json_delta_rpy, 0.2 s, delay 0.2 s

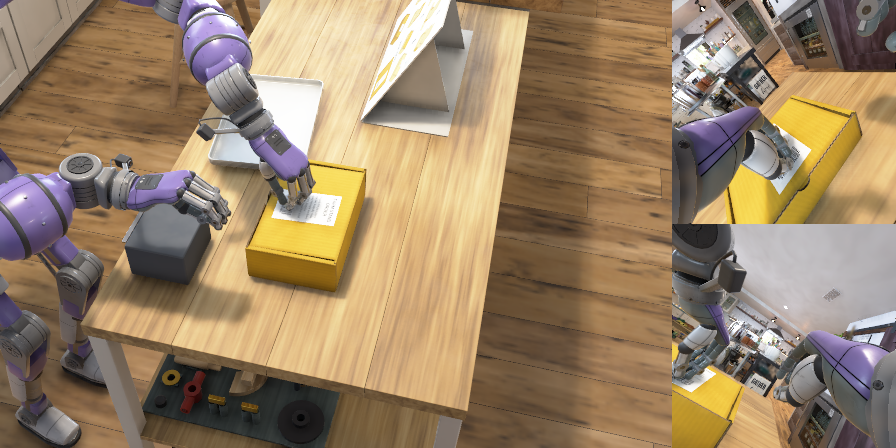R 571 -8 172, 75 16 -64, 63 13 77, 12, tips 15 33 125, 21 60 125, 4 60 125, -12 60 122. L 612 148 87, 5 2 -100, -98 18 -5, 1, tips 16 -41 123, 21 -57 125, 4 -56 125, -13 -57 122. Base. Camera 1109 -736 1088, -28 63 -72, 91 42 1

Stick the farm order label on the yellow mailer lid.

{"right": {"position": {"x": 0.1, "y": -0.2, "z": -0.6}}, "left": {"position": {"x": 24.2, "y": 7.1, "z": 0.5}, "rotation": {"roll": 0.0, "pitch": 0.1, "yaw": 0.0}, "grip": 0.00, "thumb": {"thumb_x": 0.0, "thumb_y": 1.4, "thumb_z": 0.2}}}
